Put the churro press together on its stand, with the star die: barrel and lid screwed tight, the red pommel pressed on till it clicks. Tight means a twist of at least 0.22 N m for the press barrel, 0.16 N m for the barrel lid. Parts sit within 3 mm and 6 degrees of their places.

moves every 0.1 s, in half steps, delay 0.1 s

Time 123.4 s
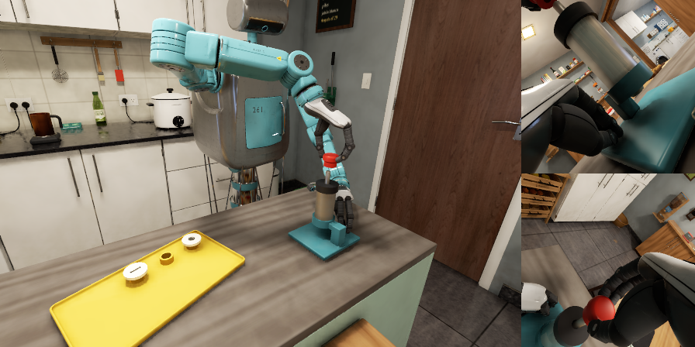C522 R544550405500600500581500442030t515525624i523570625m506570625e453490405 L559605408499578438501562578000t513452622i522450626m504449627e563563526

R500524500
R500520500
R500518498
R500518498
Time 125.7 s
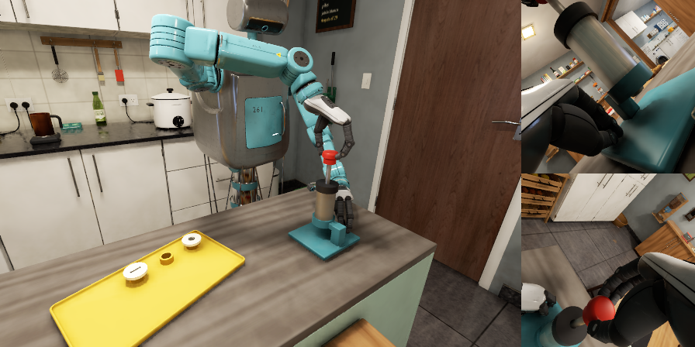C522 R544548405500600500581500441030t515524624i524569625m506569625e453488406 L559605408499578438501562578000t513452622i522450626m504449627e563563526

Rt501515496
R500504500i499493498
R500512500
R500520498t501516496i499492498m500492497
R500532498t501518495i499491498
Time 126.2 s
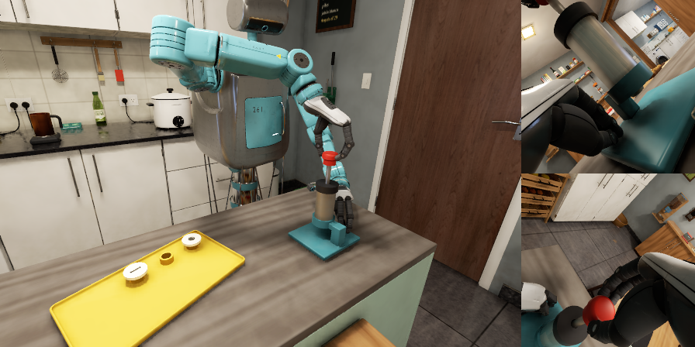C522 R544549405500600500581500442030t515524624i524569625m506570625e453488406 L559605408499578438501562578000t513452622i522450626m504449627e563563526

R500538498t501519495m500491497
R500534500i498491498
R502522498
R502512498
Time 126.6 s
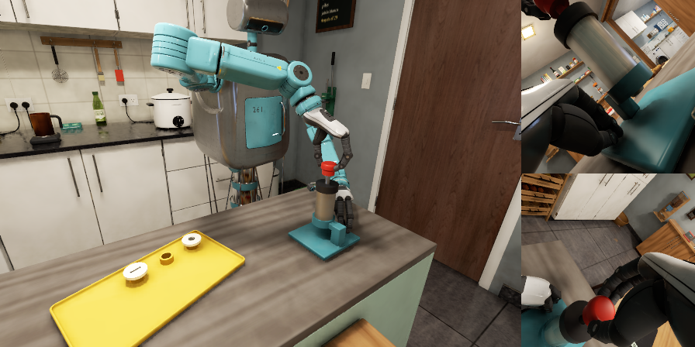C522 R544556405500600500581500442030t515524624i524569625m506569625e453492405 L559605408499578438501562578000t513452622i522450626m504449627e563563526

R500504498
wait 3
Rt501509498i499495499m500495499 L504508503t503503501i499505498m501502498
R500504498500502500500t500501500i500499500m500499500 L503504505t502514503i500494501m500491501
Rt500499500i500501500m500501500 L503494507t503521503i501481501m500485500
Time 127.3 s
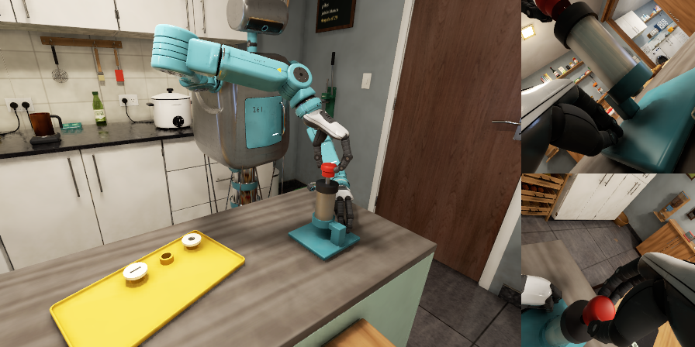C522 R544556405500600500581500442030t515524624i524569625m506569625e454492405 L559605408499578438501562578000t513452622i522450626m504449627e563563526

Rt500499500i500502500m500502500 L501482506t502527503i500482500m500477501
R500504500500502500500t500499500i500503500m500503500 L501478506t501527501i499483499m500485498
R500500500t500498500i500503500m500503500 L503476507t500524500i499490499m500491498
R500490500t500491500i500508500m500508500 L504474513t500518499
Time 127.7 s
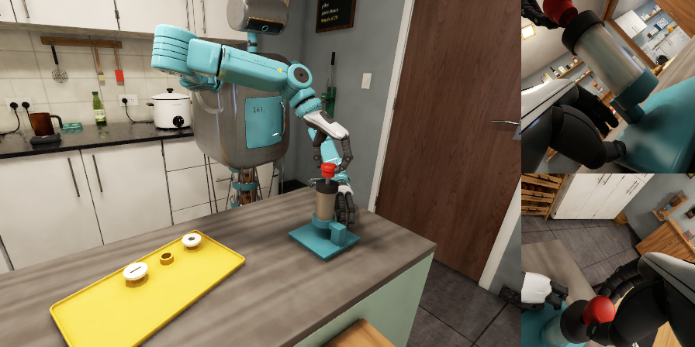C522 R544557405500600500581500441034t515521624i524571625m506571625e454493405 L559602409499579438501562579022t515469624i522433626m504430627e565564528

R502474500t500486500i500513500m500513500 L501470518t500512500m500499500
R498454500t500485500i500515500m500515500 L501470527t500498501
R492438499m500510500e487466506 L500474533t500493501e511506518
R470438495 L501478539t500492501e512514543
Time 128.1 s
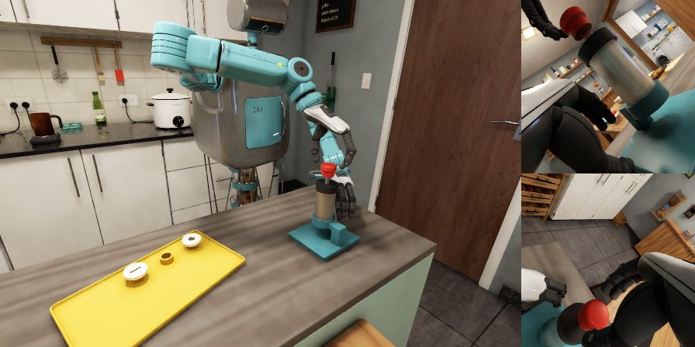C522 R544552405500600500580500440060t515509624i524584625m506585625e453491405 L560595413499579439501561579049t515489624i521425626m504425625e568565533

R447450492 L500478545t500495500
R423470488 L500480547
R409480485 L502476543
R401490486 L500480543
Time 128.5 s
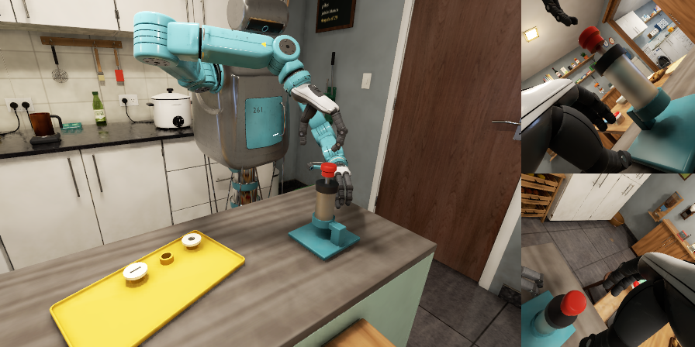C522 R534541403501600499580499440070t515504624i524589625m506589625e441487406 L560590422499579438501562579041t516481624i521425626m504426625e571567542

R403492486e400516522 L501480541
R409492487 L501484537
R419492489 L501486529
R441496491 L501492518
